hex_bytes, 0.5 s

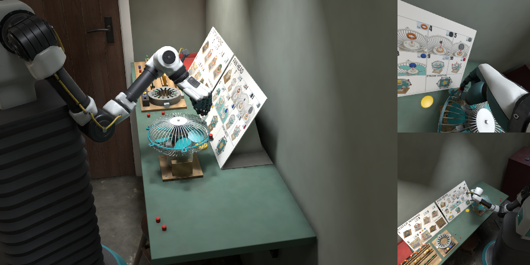R 6 654 1282, 8 99 12, 90 -2 -43, 1, tips 15 36 124, 16 59 125, 7 45 63, -10 43 56, -22 42 51. Base. Camera 848, 0 50 87, 100 1 0

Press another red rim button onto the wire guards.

87680A8E1805812854FFF800800800800800800800800800800800800800800800800800800
